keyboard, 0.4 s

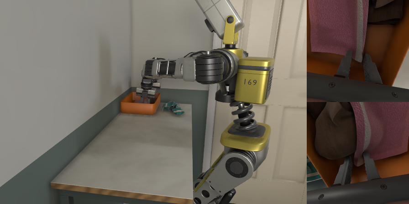R -9 386 1514, -6 100 5, -98 -7 17, 26. L -45 387 1313, -7 99 15, 98 10 -17, 25. Base. Camera 1227, 0 26 96, 100 -2 0

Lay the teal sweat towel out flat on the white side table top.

R> d9 r64 s10 L> d13 r63 s18 i1 l1
